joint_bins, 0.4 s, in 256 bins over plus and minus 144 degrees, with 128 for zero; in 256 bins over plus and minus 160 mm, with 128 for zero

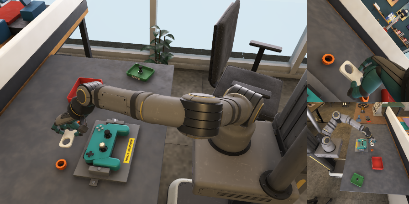R joints 121 -59 107 94 81 42 -38, 595 84 935, -1 0 -100, 100 -1 -1, 22, tips 13 16 91, 14 63 92, 5 38 53. Torso joints 547. Base. Camera 263 524 1560, 8 -71 -70, -99 -13 1

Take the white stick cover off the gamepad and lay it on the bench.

130 125 132 127 132 125 125 24 128 128 128 128 128 128 128 128 128 128 128 128 128
